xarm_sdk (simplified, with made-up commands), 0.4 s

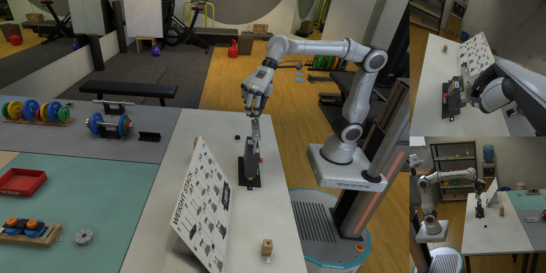R 551 184 289, 2 2 -100, 57 82 3, 19, tips 21 44 177, 34 84 178, 8 84 178, -15 61 79, -31 59 72. Base. Camera 690 1161 807, 7 -83 -56, -99 -10 3
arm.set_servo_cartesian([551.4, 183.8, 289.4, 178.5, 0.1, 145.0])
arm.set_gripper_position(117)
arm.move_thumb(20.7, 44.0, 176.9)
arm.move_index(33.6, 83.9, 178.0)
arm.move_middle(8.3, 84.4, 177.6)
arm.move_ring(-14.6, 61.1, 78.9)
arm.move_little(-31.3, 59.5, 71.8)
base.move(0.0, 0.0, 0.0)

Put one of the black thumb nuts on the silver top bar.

arm.set_servo_cartesian([550.7, 185.1, 285.3, 178.5, 0.1, 145.0])
arm.set_gripper_position(25)
arm.move_thumb(23.2, 60.4, 172.1)
arm.move_index(31.8, 74.9, 175.1)
arm.move_middle(8.0, 77.0, 174.8)
arm.move_ring(-15.0, 61.6, 78.6)
arm.move_little(-30.6, 59.4, 71.7)
base.move(-0.2, -0.1, 0.0)
